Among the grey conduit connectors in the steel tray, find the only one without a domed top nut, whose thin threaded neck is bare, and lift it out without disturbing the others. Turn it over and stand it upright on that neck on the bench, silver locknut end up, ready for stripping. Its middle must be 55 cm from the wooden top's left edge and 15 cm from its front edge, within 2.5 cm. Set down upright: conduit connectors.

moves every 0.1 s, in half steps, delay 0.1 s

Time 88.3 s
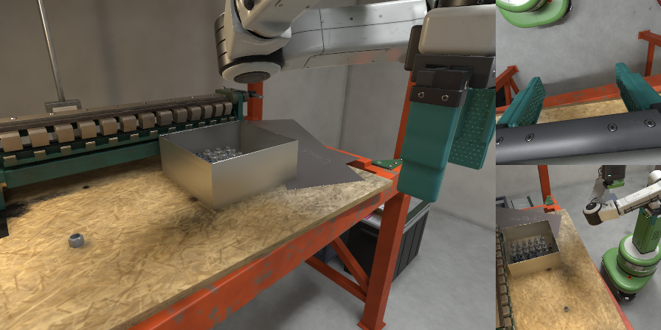C522 R541526310500600500423500437094e498500372

hold
R491504512e499488525
R474512535e501472568
R459520562e507458615
R449526577e519452641
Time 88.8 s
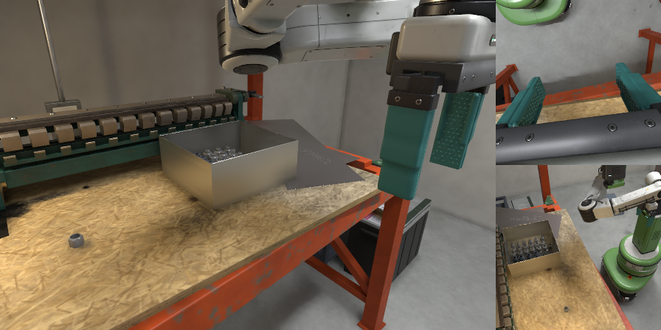C522 R539527313500600500423500437094e498497378

R444528584e534442648
R443528588e547446640
R446524591e554478626
R448524592
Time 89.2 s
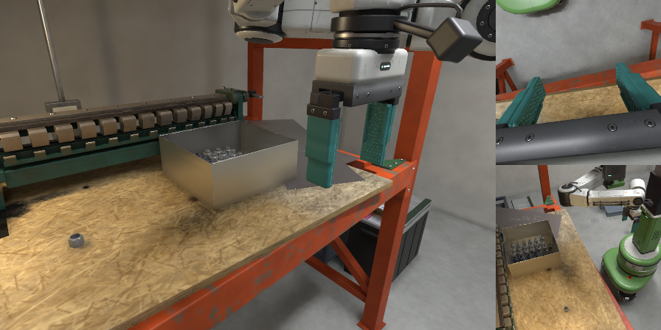C522 R526534332500600500423500437094e504486408

R450522592
R451520595
R455520596
R456518597
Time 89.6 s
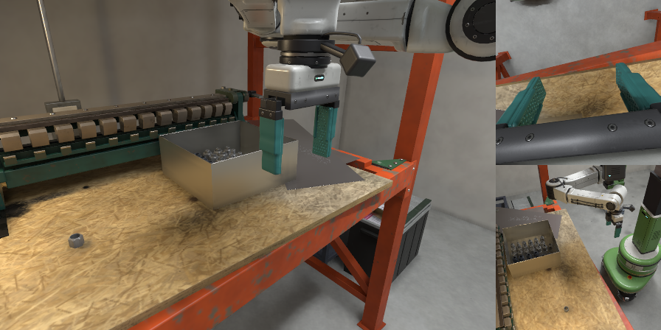C522 R515538352500600500423500437094e517490432

R458514598
R460514600
R461512601
R465510602e571514545
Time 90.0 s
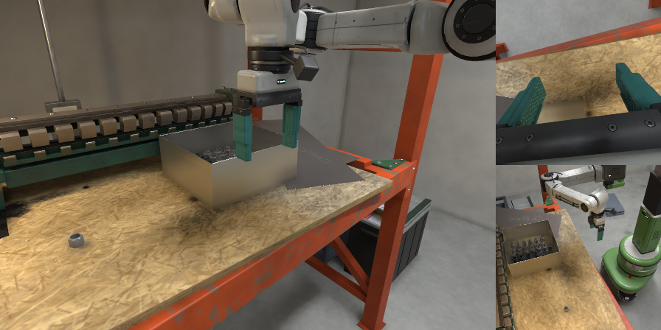C522 R505542373500600500423500437094e533493448

R467508603
R469506604
R472504602
R475502604502498501500
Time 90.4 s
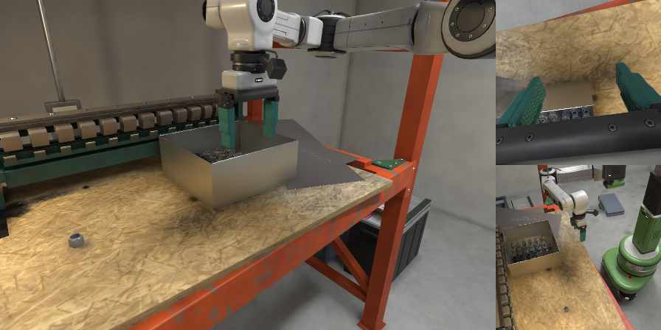C522 R498544395500600499423500437094e549495457

R476500606
R478498607
R481498606
R483496606e536502511
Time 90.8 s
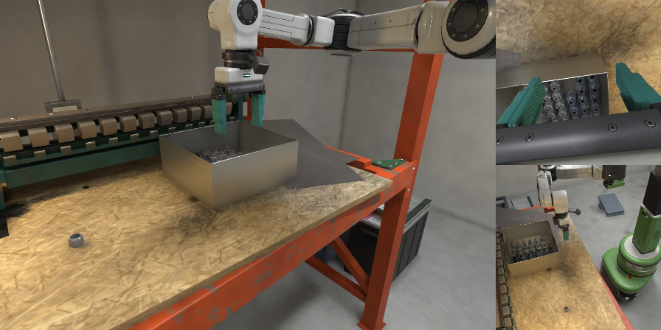C522 R493544417500600500423500436094e560494462

R485494607
R485494607
R485494607
R485496607
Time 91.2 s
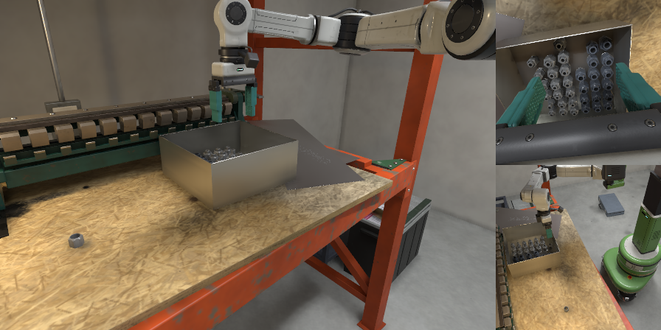C522 R489543440500600500423500436094e567494464

R485496605
R483494605
R486494591
R490496569
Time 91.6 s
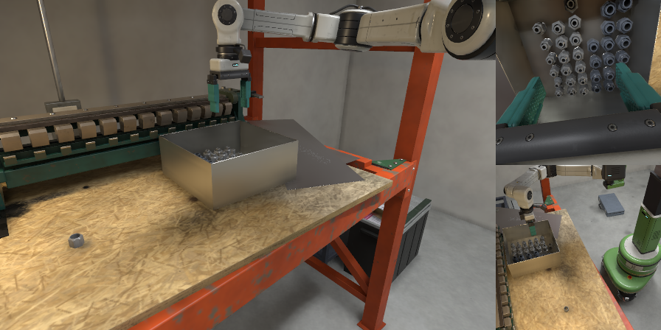C522 R485542462500600500423500436094e567491465

R493498542
hold
hold
hold
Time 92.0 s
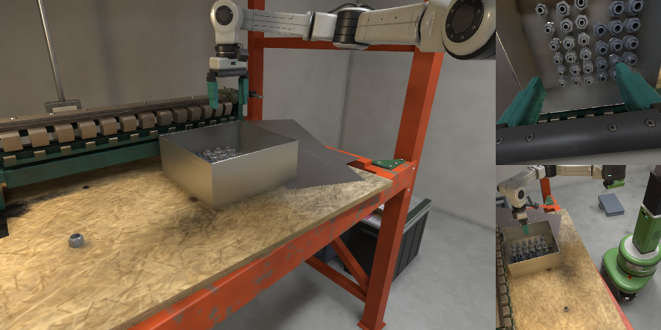C522 R484541470500600500423500436094e566490464

hold
R503516522508502507460
R505536544518504515460
R506554560525506520460
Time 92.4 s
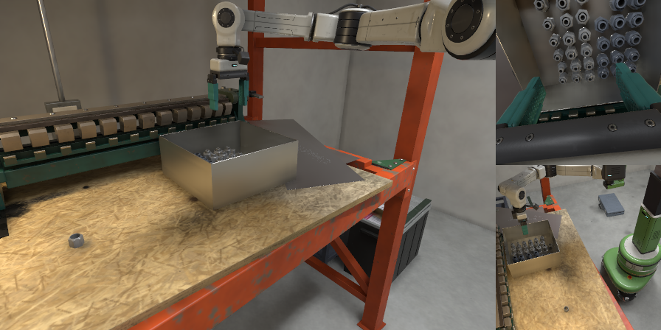C522 R484544473497600504423500437094e567491465

R505562562529506521500
R506568560530506522500e547546504
R507572556530506524460e546550502
R506580547527506520460e541552498
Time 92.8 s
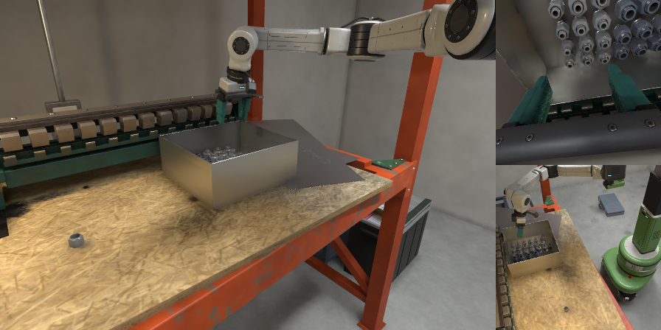C522 R485557486482595525420500440071e577498466

R505582538524506517460
R503574522519504513464
R500558511514502509500
R499532502507502505500
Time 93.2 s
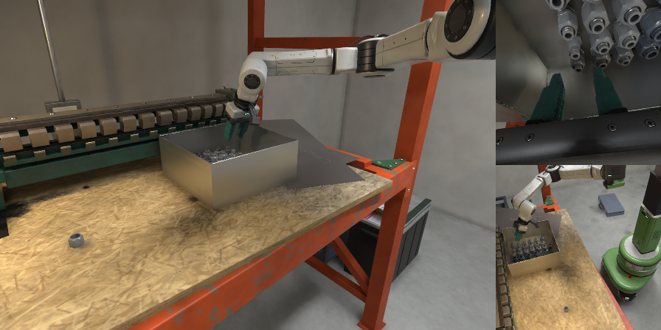C522 R486574493473588539418500443035e583508466

hold
hold
R500516500
R499532502
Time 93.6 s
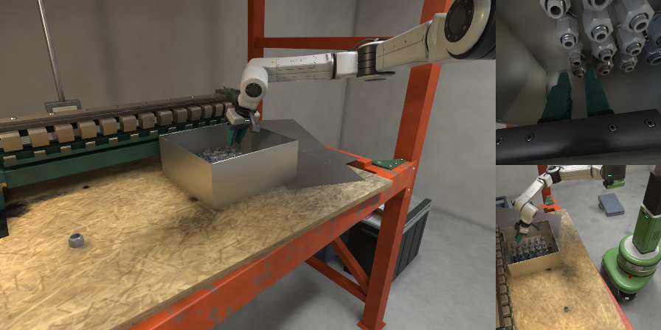C522 R486576493472587541417500444021e584510465

R499538502
R499532502
R500528500
R500526500
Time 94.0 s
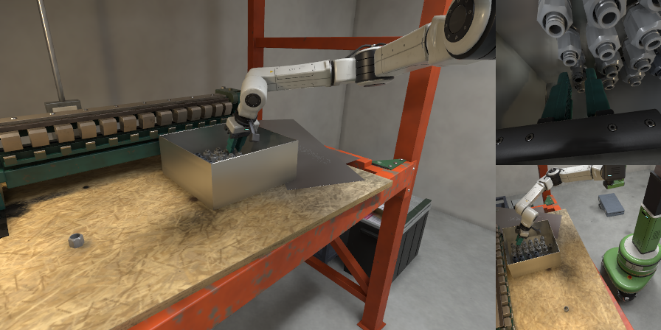C522 R486584494472587541417500444021e583514464

R500516500
hold
hold
R501498498500500500479
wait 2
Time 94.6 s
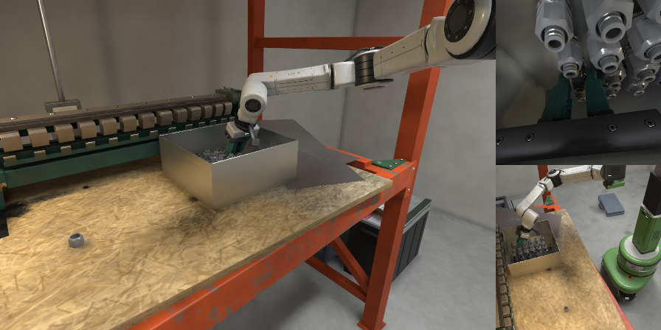C522 R485587493472587541417500444021e582515464

hold
hold
hold
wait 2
R500474500
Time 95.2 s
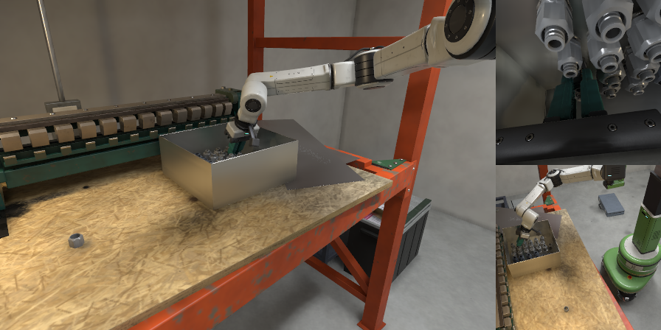C522 R485587493472587541417500444013e582515464

R500448500
R500428500500502500500e507466509
R500420500497504497500e499464508
R500406500491512495500
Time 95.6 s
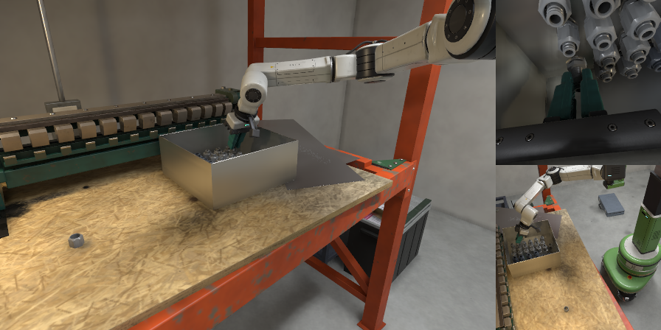C522 R486580493472587541417500444013e583511465

R499398497486518493500
R495398483480524491500
R490408462477530487500
R482440432474532489500
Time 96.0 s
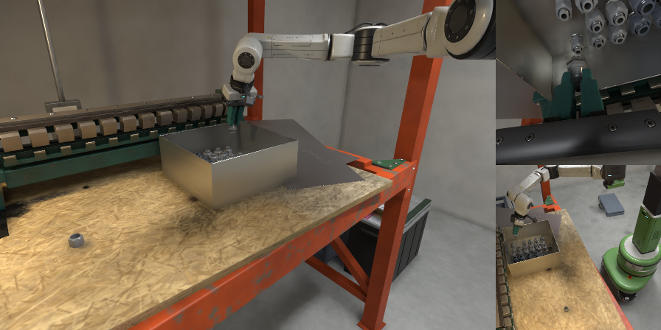C522 R485557492481592535411499454013e579499466

R476476406474532490500
R474496395473532492500
R473502392472530494500e448520485
R473504392472530496500e450526484
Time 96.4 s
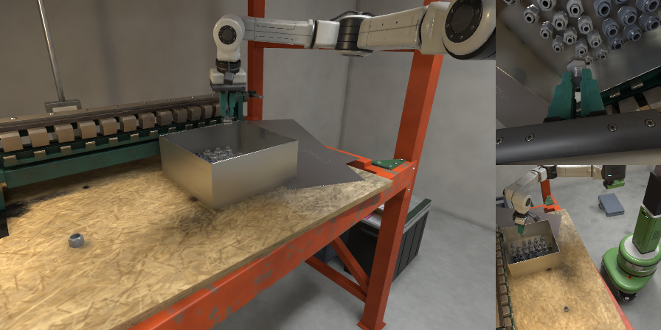C522 R482549477493597523403500474013e567495464

R475504393474530497500e455526484
R475502393473530499500e461528484
R473502392472530501500e467530484
R473502392471530502500e472536483
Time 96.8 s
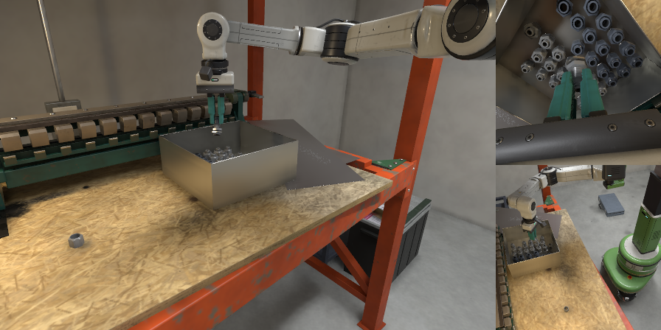C522 R476550452500600501400500499013e558500461

R473502392473530503500e476540483
R475506393473532505500
R474512395472532507500
R474518395471534511500
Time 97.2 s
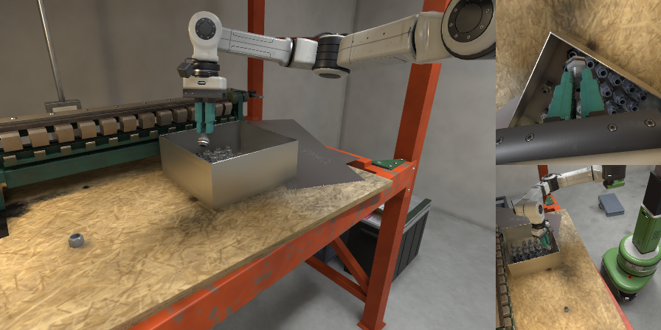C522 R471551431497599484402500519013e552508457

R475526398470536513500
R477534400471536515500
R475544404470536517500
R476554406472538520500
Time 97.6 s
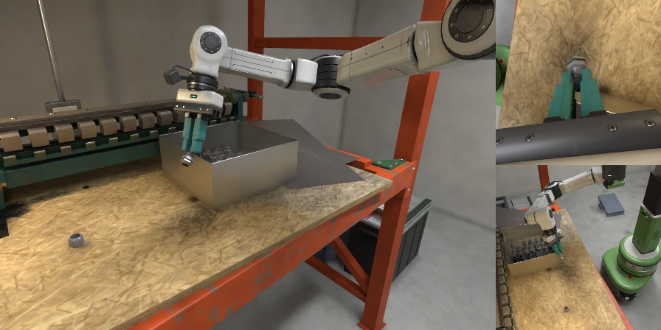C522 R466555409484593466410500543013e553522453

R479560410473540522500e537606456
R479560412475538523500e543610445
R478560413476538525500e547606436
R478562413478538526500
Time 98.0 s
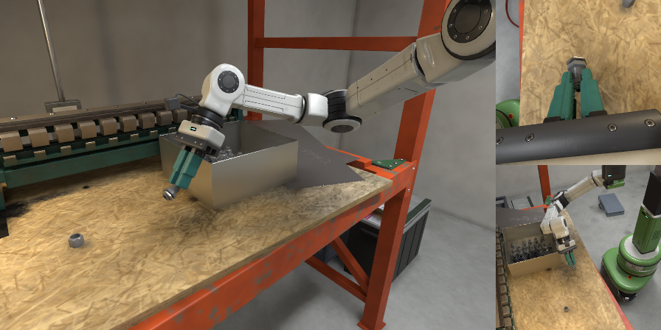C522 R461568387458579455427500569013e560543444

R480560414480538527500
R481558419483536528500
R483554430489532526500
R490550456494520517500
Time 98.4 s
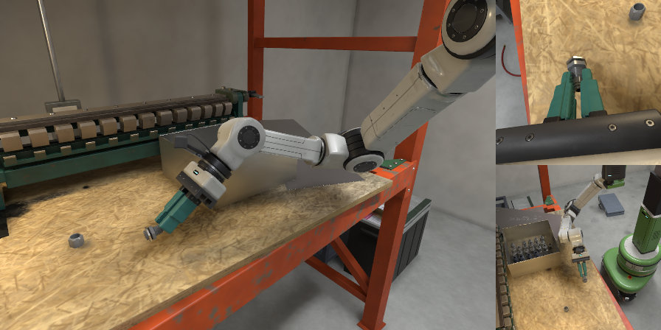C522 R457581369433561459449501586013e570564427

R497546480497510508500
R499534496
R501520498500500500537
hold
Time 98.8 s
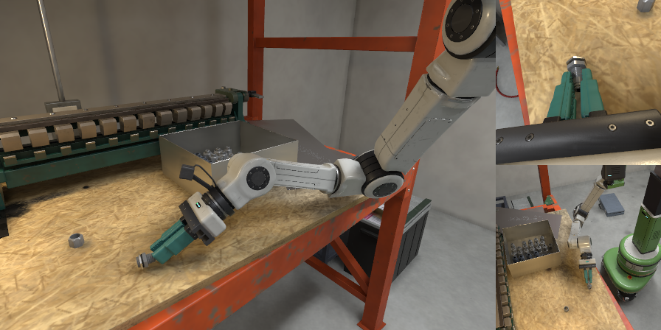C522 R456590363424554464457500591013e576571416

hold
hold
hold
hold
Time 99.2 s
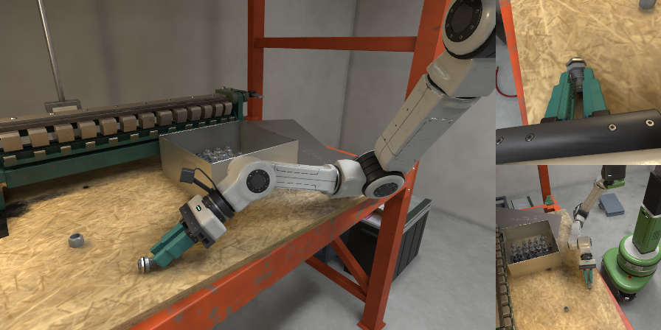C522 R456591363424554464457500590017e576571416

hold
hold
hold
hold
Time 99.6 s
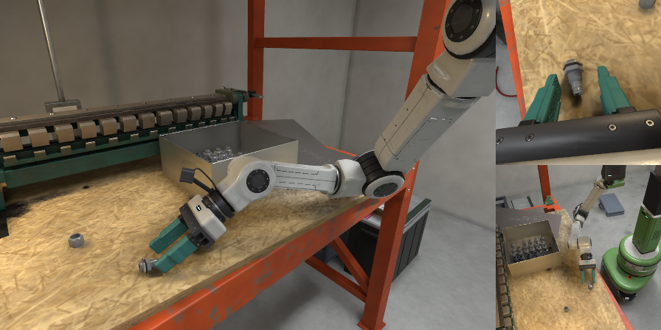C522 R456591363424555464457500590050e576571416

R500500500
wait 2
R498500499507500488500
R499502497511498474500
R499504496518496462500
R499504497521496454500
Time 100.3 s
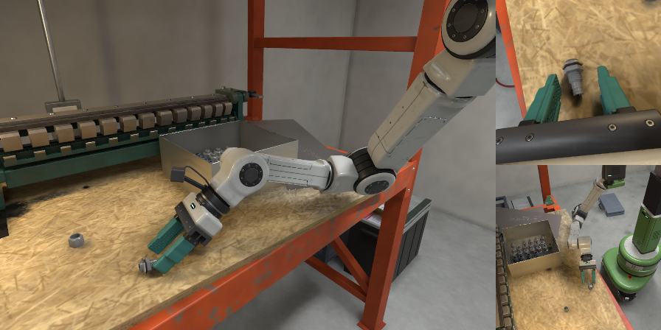C522 R456592363432565467456500590050e571570417

R497502497524498451500
R495500496525498449500
R495500496525496449500
R497502497525496449500
